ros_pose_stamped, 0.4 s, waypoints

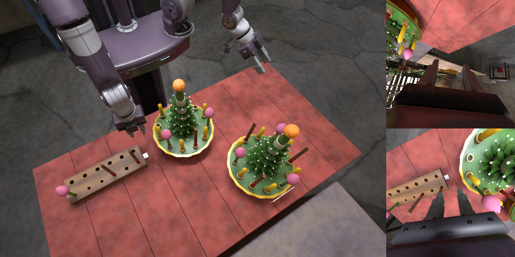R 371 -161 1003, 0 1 -100, 17 98 2, 34. L 388 393 1070, 62 38 -68, -52 86 1, 56. Base. Camera 766 -149 1662, -40 23 -89, 50 86 0
right_pose: {position: {x: 0.3712, y: -0.1615, z: 1.0035}, orientation: {x: 0.087, y: 0.996, z: 0.007, w: 0.001}}
right_gripper: {position: 0.0336}
left_pose: {position: {x: 0.3884, y: 0.3931, z: 1.0696}, orientation: {x: -0.244, y: 0.884, z: 0.111, w: 0.383}}
left_gripper: {position: 0.0559}
base: {forward: 0.0000, left: 0.0000, turn_left: 0.000}

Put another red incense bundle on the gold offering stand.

right_pose: {position: {x: 0.4072, y: -0.2178, z: 0.9828}, orientation: {x: 0.087, y: 0.996, z: 0.001, w: 0.005}}
left_pose: {position: {x: 0.3886, y: 0.3926, z: 1.0696}, orientation: {x: -0.244, y: 0.884, z: 0.112, w: 0.383}}
base: {forward: 0.0001, left: 0.0001, turn_left: 0.000}
